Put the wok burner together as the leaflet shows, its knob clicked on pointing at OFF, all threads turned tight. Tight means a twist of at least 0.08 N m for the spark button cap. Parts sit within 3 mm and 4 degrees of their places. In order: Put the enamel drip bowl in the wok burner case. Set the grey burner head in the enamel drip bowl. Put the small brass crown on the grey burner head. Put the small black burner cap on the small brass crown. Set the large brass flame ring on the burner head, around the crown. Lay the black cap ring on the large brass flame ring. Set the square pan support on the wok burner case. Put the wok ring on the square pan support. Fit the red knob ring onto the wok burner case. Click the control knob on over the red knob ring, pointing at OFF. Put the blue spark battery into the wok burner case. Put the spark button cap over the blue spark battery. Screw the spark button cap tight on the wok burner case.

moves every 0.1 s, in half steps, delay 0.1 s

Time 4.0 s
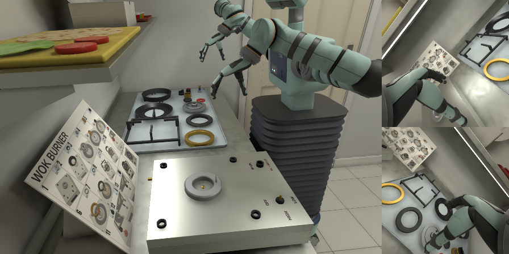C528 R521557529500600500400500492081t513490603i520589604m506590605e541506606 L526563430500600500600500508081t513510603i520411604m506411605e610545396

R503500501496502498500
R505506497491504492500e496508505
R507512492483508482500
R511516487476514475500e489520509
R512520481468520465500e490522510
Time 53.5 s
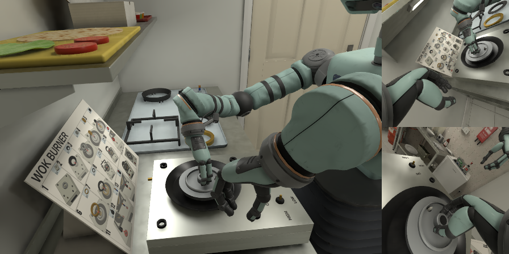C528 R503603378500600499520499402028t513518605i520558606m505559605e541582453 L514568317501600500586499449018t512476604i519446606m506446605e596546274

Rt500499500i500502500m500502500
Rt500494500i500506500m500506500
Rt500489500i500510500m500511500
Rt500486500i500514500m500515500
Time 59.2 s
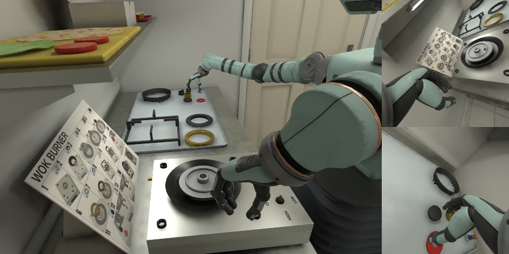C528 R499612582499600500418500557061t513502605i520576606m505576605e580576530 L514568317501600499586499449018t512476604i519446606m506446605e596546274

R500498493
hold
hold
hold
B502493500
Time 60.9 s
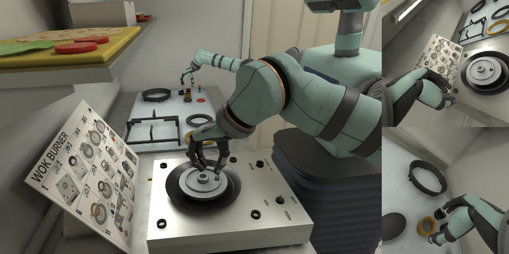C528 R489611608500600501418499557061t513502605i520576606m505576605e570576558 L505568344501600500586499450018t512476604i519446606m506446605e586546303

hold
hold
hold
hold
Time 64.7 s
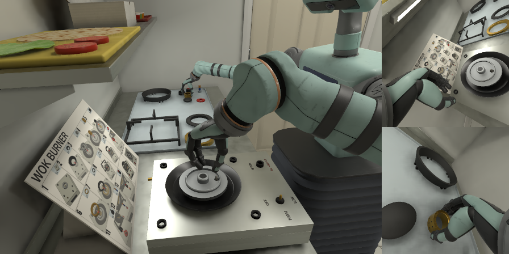C528 R488626609500600500418500557042t513509605i521564606m505564605e568581555 L504568346501600500586499450018t512476604i519446606m506446605e586546303

Rt501517498i499495499m500493499
hold
Rt501513499i499493499
R503492498t501511499i499494499
R503488498
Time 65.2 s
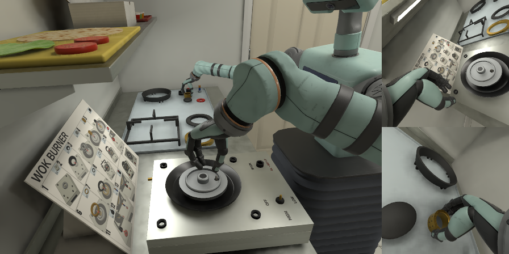C528 R488626609500600500418500557040t513511605i520564606m505564605e569581555 L504568346501600500586499450018t512476604i519446606m506446605e586546303

R502482499
R502472496
R502456492500498500500
R505444481500496500500
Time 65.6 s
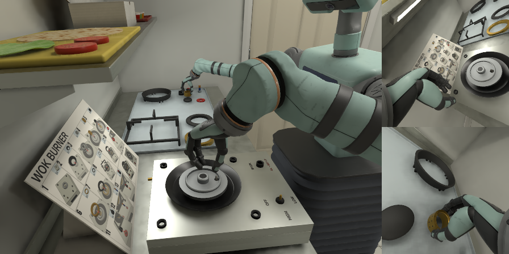C528 R488621608500600500418500557040t513511605i520564606m505564605e570580556 L504568346501600499586499449018t512476604i519446606m506446605e586546303

R507442448500492500500t500513498i500493499m500494499
R508450410500486500500t500515498m500493499
R509464384500482500500i499492499m500493498
R510476369498478501500m500492498
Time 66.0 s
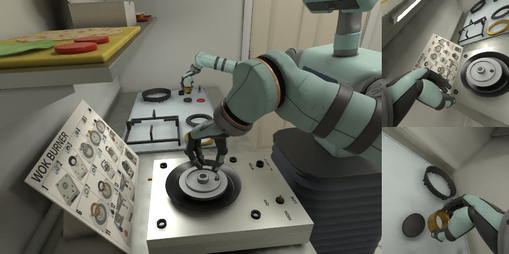C528 R489611591500600501413499549040t512511605i521564606m505564605e580581560 L504568346501600499586499450018t512476604i519446606m506446605e586546303

R511484364497478499500t501515498
R512486361497478499500
R510484362497476499500
R510484362497476499500
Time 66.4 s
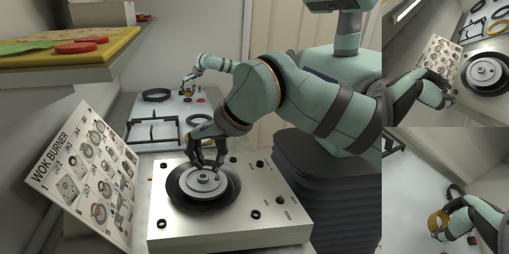C528 R491609561500600501406499533040t513511605i520564606m505564605e585583561 L504568346501600499586499450018t512476604i519446606m506446605e586546303

R511484364497478499500e484506493
R510484362497478499500e473506490
R510484362497476499500e462504487
R510484362498476501500e455504482
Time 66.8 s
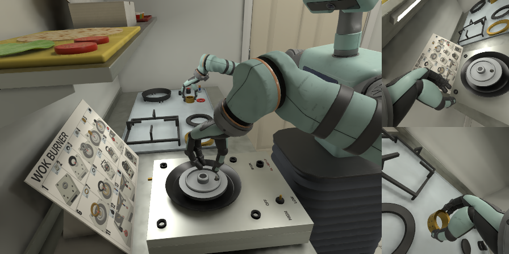C528 R493606531500600500401500517040t513511605i520564606m505564605e580584559 L504568346501600499586499450018t512476604i519446606m506446605e586546303

R510482362498478501500e444504475
R510482362497478499500e434506466
R511484364497476499500e428508459
R510484362499476498500e421510448
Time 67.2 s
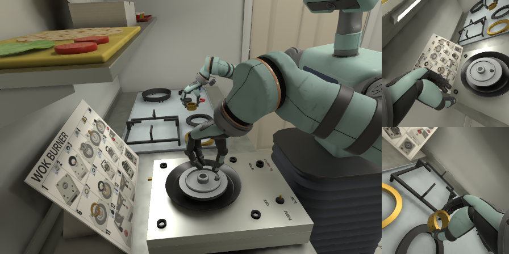C528 R495603501500600500400500500040t513511605i520564606m505564605e567585553 L504568346501600499586499450018t512476604i519446606m506446605e586546303

R510482362497476499500e420510438
R510482362498476501500e421508428
R511484364498478501500e421506419
R511482364498478501500e424504410
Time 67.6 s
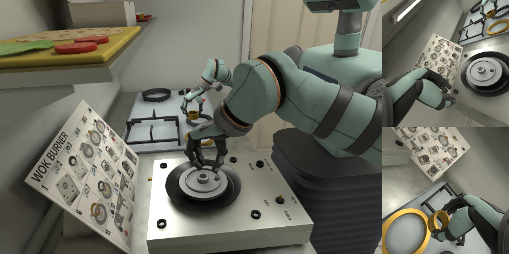C528 R497601471500600501401500483040t513511605i520564606m505564605e549586537 L504568345501600499586499450018t512476604i519446606m506446605e586546303

R511482364497476499500e432502403
R511482364497476499500e440498396
R511484364498478501500e449496393
R511482364498478501500e458492388
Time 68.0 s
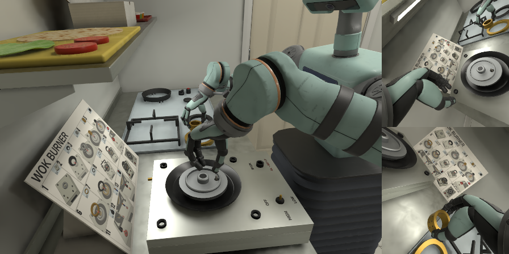C528 R499598441500600500406500466040t513511605i520564606m505564605e535586515 L504568345501600500586499450018t512476604i519446606m506446605e586546303

R512482366498478501500e467490387
R512484366498478501500e479488388
R510484367497476499500e488484387
R511482368497476499500
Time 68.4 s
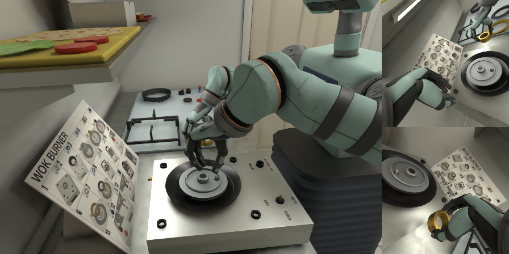C528 R501595411500600501413501451040t513511605i520564606m505563605e530582490 L504568345501600500586499450018t512476604i519446606m506446605e586546303

R512486377498480501500e495464404
R511486392498482501500e494442425
R507488413497484502500e496442442
R505490432497488502500e505464449
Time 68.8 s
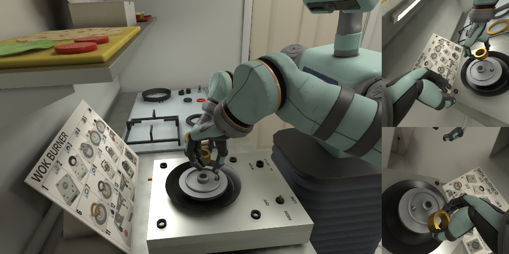C528 R502593387500600501421501439040t513511605i520564606m505563605e529571472 L504568345501600500586499450018t512476604i519446606m506446605e586546303

R504494451496492500500
R504496467497494499500
R502498483
R501496495
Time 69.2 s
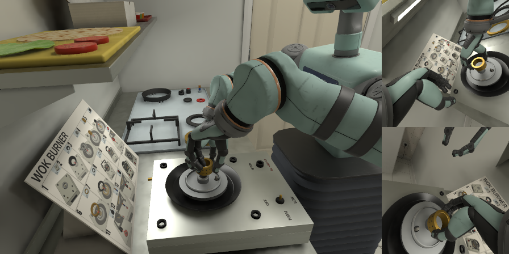C528 R503593378501600500424501436040t513511605i520564606m505563605e530569465 L504568345501600500586499450018t512476604i519446606m506446605e586546303

hold
hold
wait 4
R502496503
R503496505
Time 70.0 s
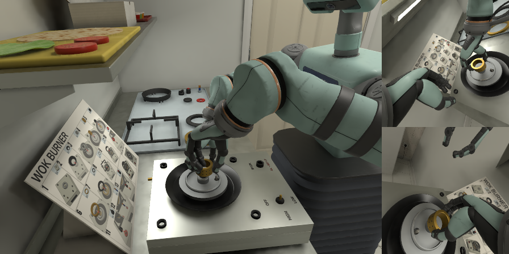C528 R503593378501600500424500436040t513511605i520564606m505563605e530569465 L504568345501600500586499450018t512476604i519446606m506446605e586546303

R504496507
R503496505
hold
hold
R498502501499500503500
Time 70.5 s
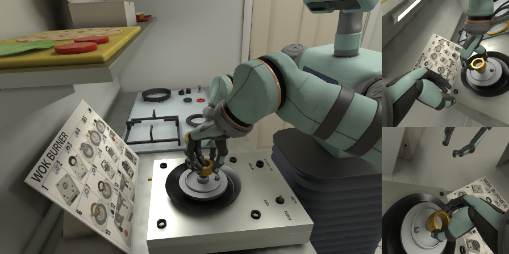C528 R503593379501600500424500436040t513511605i520564606m505563605e530569465 L504568345501600500586499449018t512476604i519446606m506446605e586546303

R496508500500500504500
R497510502
R502508503
R504502502
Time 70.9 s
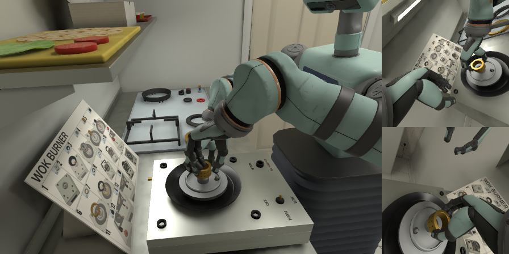C528 R502595378499600500424499436040t513511605i520564606m505563605e531570465 L504568345501600500586499450018t512476604i519446606m506446605e586546303

R502498503
hold
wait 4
R503496501
hold
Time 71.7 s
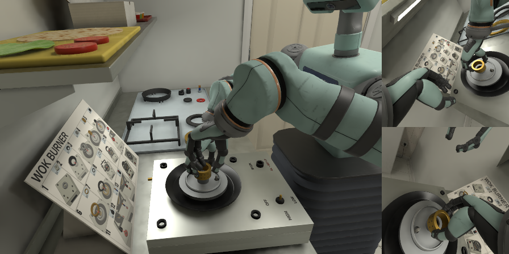C528 R502596378499600500424499436040t513511605i520564606m505563605e531571465 L504568345501600500586499449018t512476604i519446606m506446605e586546303

R503498501t502515498m500492497
hold
R504500502
R504504502
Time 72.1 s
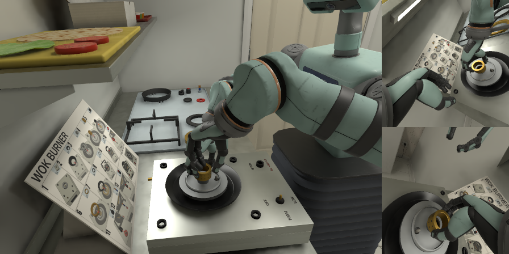C528 R502596378499600500424499436040t514511605i520564606m505563605e531571465 L504568345501600500586499450018t512476604i519446606m506446605e586546303

R502508503
R502508503
R502506503
R504506502
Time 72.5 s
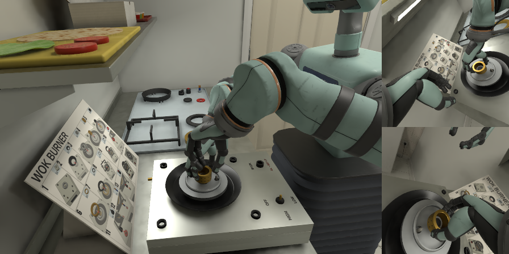C528 R502599378499600500424499436040t514511605i520564606m505563605e531572466 L504568345501600500586499449018t512476604i519446606m506446605e586546303

R504506502
R501506502
hold
hold
